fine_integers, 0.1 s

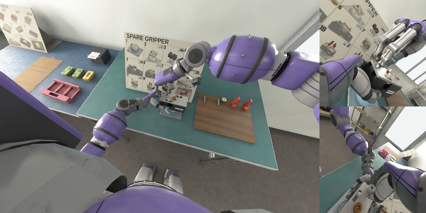R 379 77 991, 0 -1 -100, -19 98 -1, 18, tips 15 30 124, 24 63 125, 6 63 124, -10 42 56. L 379 47 920, -3 -98 -19, -100 3 -1, 50, tips 16 -14 124, 21 -79 126, 4 -79 125, -12 -79 122. Base. Head 15 61. Camera 85 17 1402, 47 13 -87, 26 -97 0
37938,7707,99098,-2944,31245,-170,1787,1530,3013,12364,2390,6251,12463,595,6347,12446,-989,4225,5621,37921,4658,92016,13198,-13744,10932,4989,1572,-1407,12416,2111,-7872,12552,440,-7920,12523,-1173,-7868,12183,0,0,0,2615,10654

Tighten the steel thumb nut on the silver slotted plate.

37834,7694,99098,2666,31305,-42,250,1722,4391,11969,2289,5534,12252,589,5744,12226,-986,4256,5577,37902,4636,91857,13229,-13725,10870,3542,1676,-5065,11352,2017,-5670,12102,381,-6841,12309,-1240,-7394,12052,3,-10,-1,2615,10651
